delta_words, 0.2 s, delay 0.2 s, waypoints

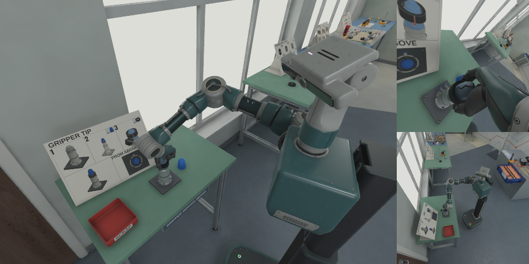R -148 705 651, 0 100 0, 34 0 94, 50, tips 15 12 124, 24 78 125, 6 76 125, -10 40 62, -21 39 57. Base. Camera 844, 1 63 78, 100 -1 0

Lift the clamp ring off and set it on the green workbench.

R left 3 up 1 away 2 ccw 51 close 14t501525496i499486498m500486496r500500497l500501496 B500500500
